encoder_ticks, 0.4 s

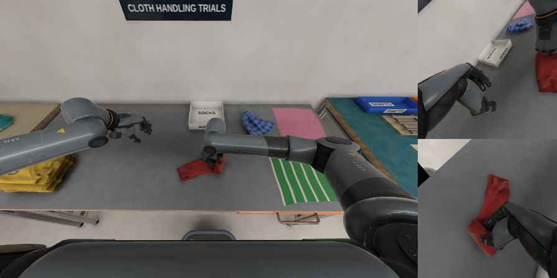R joints 55 37 -76 105 63 -77 -9, 454 -38 847, -3 -53 -85, 3 85 -53, 8, tips 17 33 124, 24 57 125, 6 58 124, -13 52 121. L joints 8 97 -23 134 67 -40 29, 494 275 1009, 1 0 -100, -89 45 -1, 36, tips 17 -21 123, 26 -73 125, 6 -73 125, -15 -73 121. Torso joints 708. Base. Head 0 52. Camera 125 0 1456, 62 0 -79, 0 -100 0
2671,2472,1186,3244,2766,1172,1942,8,17,33,124,24,57,125,6,58,124,-13,52,121,2144,3154,1783,3572,2807,1597,2375,36,17,-21,123,26,-73,125,6,-73,125,-15,-73,121,708,0,0,2048,2047,2640

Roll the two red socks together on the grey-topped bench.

2757,2333,1099,3122,2774,1044,1955,5,17,35,123,24,55,124,6,57,124,-13,52,120,2144,3155,1785,3572,2810,1599,2374,36,17,-21,123,26,-73,125,6,-73,125,-15,-74,121,707,0,0,2048,2048,2640
